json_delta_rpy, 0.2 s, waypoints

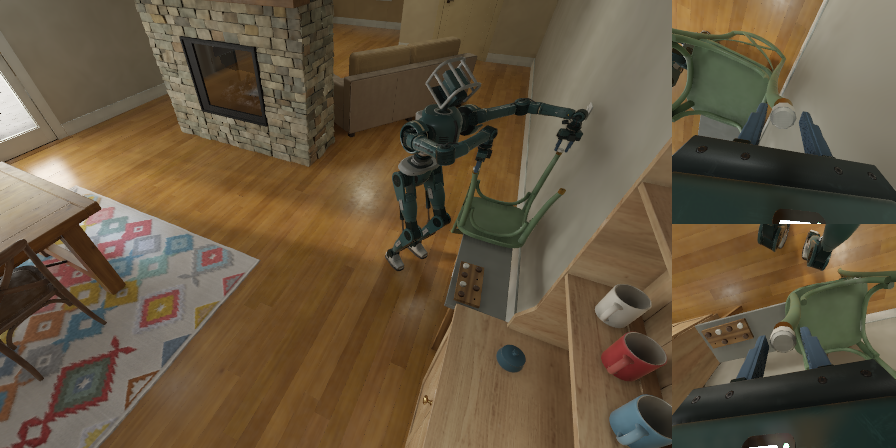R 342 8 1078, 1 0 -100, -54 84 0, 46. L 466 593 1079, 0 0 -100, 70 71 0, 46. Base. Camera 1199 -1406 2033, -63 37 -69, 51 86 0

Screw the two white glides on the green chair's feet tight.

{"right": {"position": {"x": 0.2, "y": -0.1, "z": 0.5}, "rotation": {"roll": 0.0, "pitch": -0.1, "yaw": 22.6}, "grip": 0.19}, "left": {"position": {"x": -0.1, "y": -0.1, "z": 0.1}, "rotation": {"roll": 0.0, "pitch": 0.0, "yaw": 22.8}, "grip": 0.19}, "base": {"forward": 0.0, "left": -0.1, "turn_left": 0.0}}
